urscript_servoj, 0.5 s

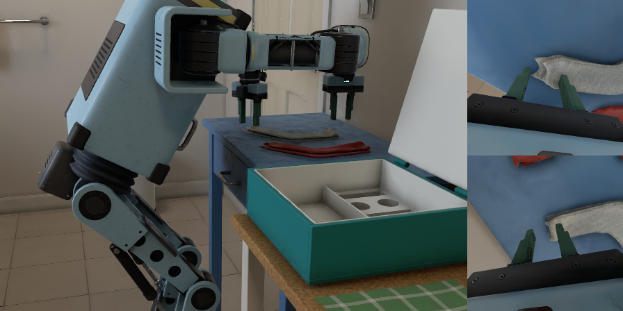R joints 117 3 -90 66 88 -89 158, 566 26 219, -1 0 -100, -100 8 1, 36. L joints 109 55 -92 140 78 -86 113, 337 198 179, 0 -3 -100, 47 -88 3, 49. Torso joints 371. Base. Camera -225 -1420 559, 29 92 -28, 95 -30 1
servoj([2.0500, 0.0440, -1.5708, 1.1547, 1.5428, -1.5540, 2.7656]) # right
rq_move(171) # right
servoj([1.9023, 0.9570, -1.6074, 2.4431, 1.3552, -1.5052, 1.9766]) # left
rq_move(140) # left
set_torso([0.371])
set_base([0.000, 0.000, 0.0000])

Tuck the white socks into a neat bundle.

servoj([2.0823, 0.3240, -1.5671, 1.2656, 1.5761, -1.5713, 2.4432]) # right
servoj([1.8562, 0.9629, -1.6321, 2.4308, 1.2812, -1.4521, 1.9654]) # left
set_torso([0.370])
